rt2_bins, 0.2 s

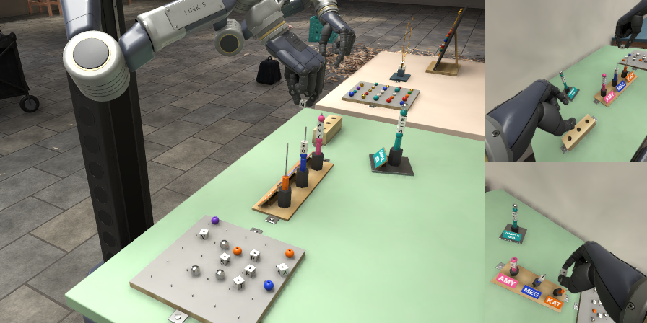R 523 -45 210, 0 13 -99, 100 1 0, 3, tips 15 33 124, 16 59 125, 7 44 71, -10 41 63, -21 39 57. L 451 302 204, 1 -41 -91, -93 33 -15, 18, tips 15 -23 124, 15 -71 126, 6 -43 74, -10 -40 66, -21 -39 59. Base. Camera 824 -792 487, -45 76 -47, 86 51 0

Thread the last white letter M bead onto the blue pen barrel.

0 129 137 108 128 130 149 254 128 128 128 128 128 128 128 128 128 128 128 128 128 128 128 128 128 128 128 128 128 207 128 128 128 128 128 128 128 128 128 128 128 128 128 128 128 128 128 128
